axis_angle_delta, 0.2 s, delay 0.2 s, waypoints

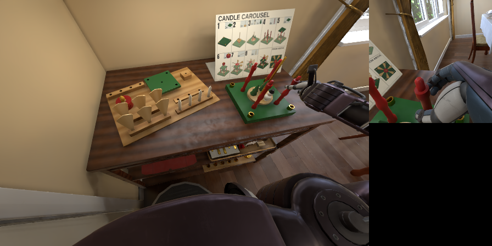R 417 -535 136, 78 -1 -62, 0 -100 2, 32, tips 13 17 104, 20 61 105, 6 61 105, -8 34 54, -18 33 49. Base. Camera 118 -18 481, 53 -12 -84, -22 -98 0

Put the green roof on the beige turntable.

position: -2.3 0.0 1.1; rotation: 0.71 0.18 0.67 0.3; gripper: 3.1; thumb: 0.0 -0.1 0.0; index: 0.0 0.0 0.0; middle: 0.0 0.0 0.0; ring: 0.0 0.0 0.0; little: 0.0 0.0 0.0
base: 0.0 0.0 0.0
